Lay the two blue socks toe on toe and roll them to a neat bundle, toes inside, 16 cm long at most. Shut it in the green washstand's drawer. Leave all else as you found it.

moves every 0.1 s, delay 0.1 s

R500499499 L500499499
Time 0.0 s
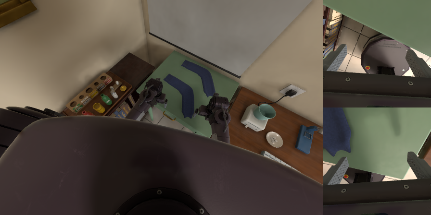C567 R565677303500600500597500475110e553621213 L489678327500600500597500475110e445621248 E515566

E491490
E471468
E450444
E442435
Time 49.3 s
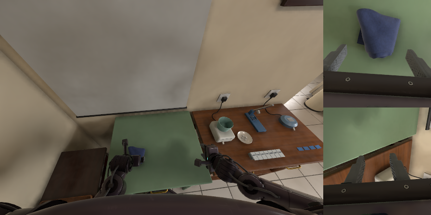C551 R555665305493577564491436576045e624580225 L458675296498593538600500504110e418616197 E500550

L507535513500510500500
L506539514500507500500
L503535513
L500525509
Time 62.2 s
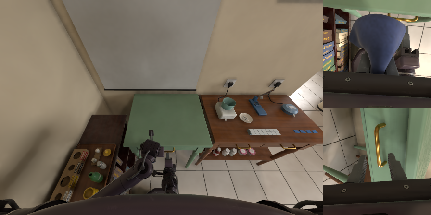C551 R509713311501557582500418557039e560627226 L487675302500598522600500500018e424625230 E500550

hold
hold
hold
R501499499
hold
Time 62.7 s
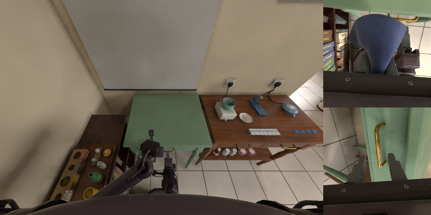C551 R509713311501557582500418557039e560627225 L487675302500598522600500500018e424625230 E500550

R501499499
hold
hold
R500507512500500500494
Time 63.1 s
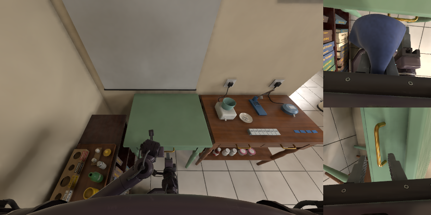C551 R509712311501557582500418557039e561627225 L487675302500598522600500500018e424625230 E500550

R500515523
R500516525
R500514520
R500509513
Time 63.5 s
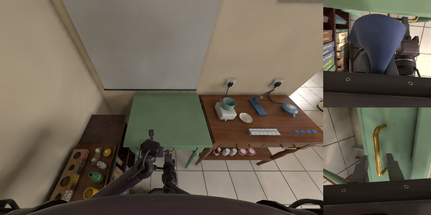C551 R510719320501557582500418557033e555628231 L487675302500598522600500500018e424625230 E500550

R500504506
hold
hold
R500499499500500500467
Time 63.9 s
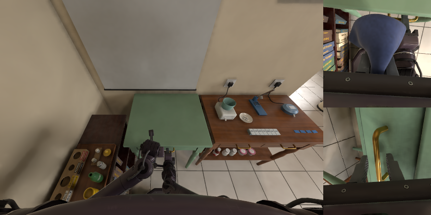C551 R509720323501557582500418557033e552627235 L487675301500598522600500500018e424625230 E500550

hold
hold
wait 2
R501500500
R501501499
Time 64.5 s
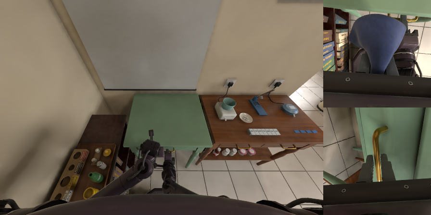C551 R509720323501557582500418557010e552627235 L487675301500598522600500500018e424625230 E500550

hold
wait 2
Re504500506
Re507499512
Re508498515
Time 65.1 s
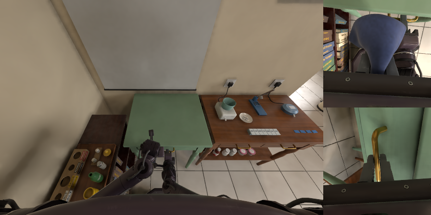C551 R509720323501557582500418557010e552627236 L487675302500598522600500500018e424625230 E500550

Re507497516
Re507497517
Re507496518
Re506496518
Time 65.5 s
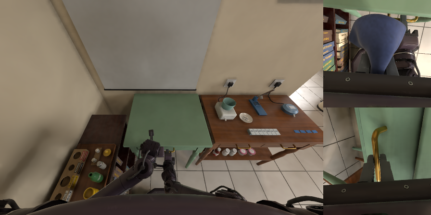C551 R509720323501557582500418557010e556627243 L487675302500598522600500500018e424625230 E500550

Re505495517
Re505495518
Re504494518
Re503494518
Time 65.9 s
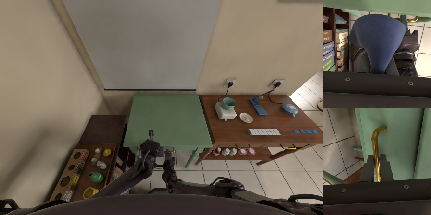C551 R509720323501557582500418557010e558625250 L487675302500598522600500500018e424625230 E500550

Re502493518
R500501500e501492519
R500501497e501494513
R500501492
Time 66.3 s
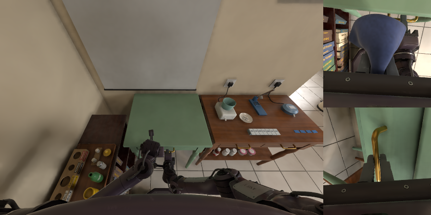C551 R509720323501557582500418557010e559622258 L487675302500598522600500500018e424625230 E500550

R500501484
R500501476
R500501468
R500501461
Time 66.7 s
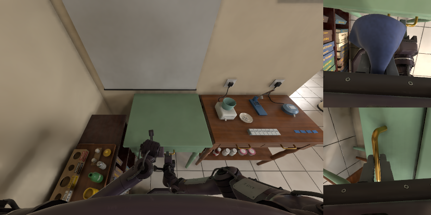C551 R509720317501557582500418557010e560622257 L487675301500598522600500500018e424625230 E500550

R500501455
R500501451e499504487
R500501448e496504487
R500501448e494505483
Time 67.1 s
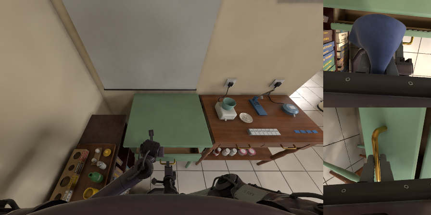C551 R509720299501557582500418557010e560624252 L487675301500598522600500500018e424625230 E500550

R500501450
R500501454499500501500
R500501460
R500501467
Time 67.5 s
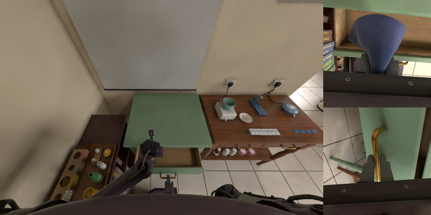C551 R509720278501556583500417556010e556626243 L487675301500598522600500500018e424625230 E500550

R500501475
R500501482
R500501488
hold
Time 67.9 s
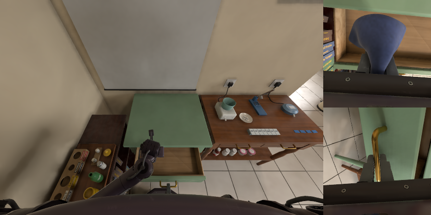C551 R509720268501557582500418557010e554627236 L487675302500598522600500500018e424626230 E500550

hold
L500503499
L501519497
L502537496
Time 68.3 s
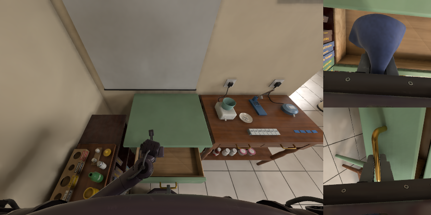C551 R509720267501557582500418557010e554627236 L487676302500598522600500500018e424626230 E500550

L502545495
L501545496
L500546498
L500548499
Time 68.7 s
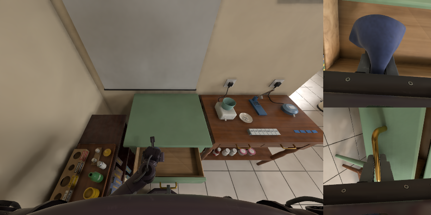C551 R509720267501557582500418557010e554628236 L488694300500598522600501500018e433627221 E500550

L501549499
L501548499
L500541499
L499531499
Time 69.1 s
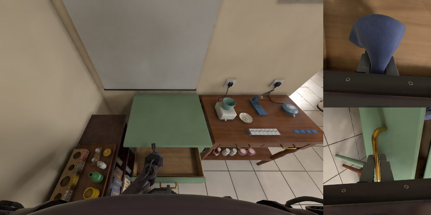C551 R509720267501557582500418557010e554628236 L488716300500598522600501500018e442627221 E500550

L500520500
L500512499
L500505500
hold
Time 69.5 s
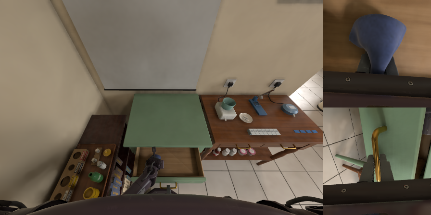C551 R509720267501557582500418557010e554627236 L488727300500598522600500500018e446627224 E500550

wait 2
L500500499500500500540
L500500499500500500540
L499499499500500500540
L499499499500500500540
L500500500500500500540
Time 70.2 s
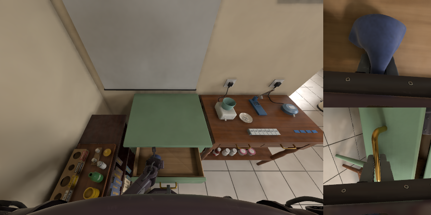C551 R509720267501557582500418557010e554628236 L488727300500598522600500499027e446627224 E500550

L501500500500500500540
L500499500500499500530
L500499499
hold
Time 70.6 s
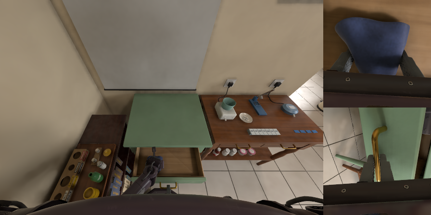C551 R509720267501557582500418557010e554628236 L488727300500598522600500500084e446628224 E500550

hold
hold
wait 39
L500495499
L500483499
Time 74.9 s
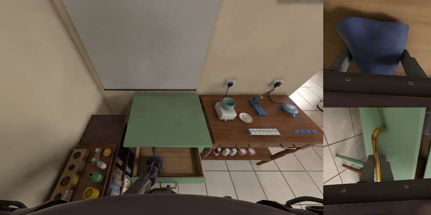C551 R509720267501557582500418557010e554628236 L488727300500598522600500500085e446627224 E500550

L499470500
L500460500
L500453499
L500449499
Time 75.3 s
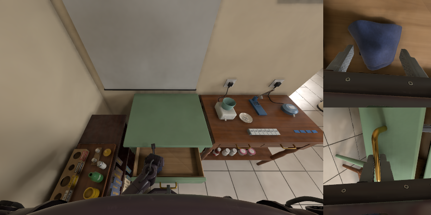C551 R509720267501557582500418557010e554628236 L488712300500598522600500500085e442627220 E500550

L498449499
L494454500500500500500
L487459500
L477462499
